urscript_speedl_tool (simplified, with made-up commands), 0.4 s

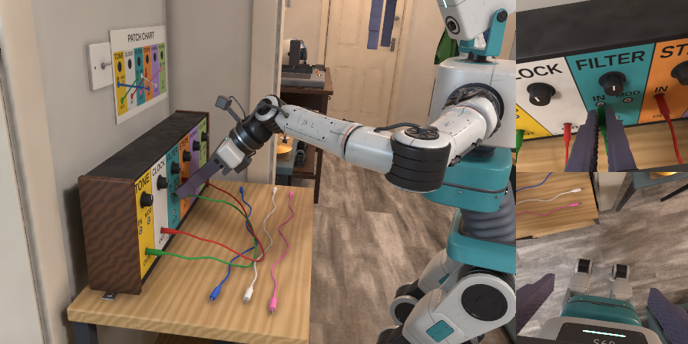R 319 72 1178, 0 100 0, 47 0 88, 128. L -145 373 864, -71 70 9, 13 0 99, 11. Camera 499, 1 35 94, 100 -4 0

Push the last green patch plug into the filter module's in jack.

right: speedl(in_tool([0.000, 0.000, 0.000, 0.00, 0.00, 0.00]), a=5)
right: rq_move(0)
left: speedl(in_tool([0.027, 0.000, 0.019, 0.00, 0.00, 0.00]), a=5)
left: rq_move(255)
